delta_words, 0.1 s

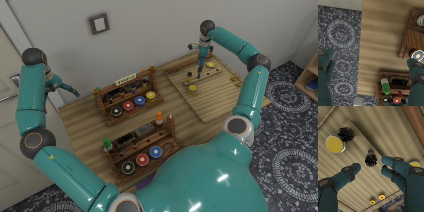R 228 799 909, 1 100 0, 17 0 99, 36, tips 0 -27 146, 12 26 147, -12 26 147. L -428 699 571, 1 100 0, 82 0 58, 126, tips 0 75 145, 12 -74 147, -12 -74 147. Base. Camera 924, -1 79 61, 100 1 0

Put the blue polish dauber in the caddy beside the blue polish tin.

R down 21 close 1t500500500i500500500m500500500 L right 0
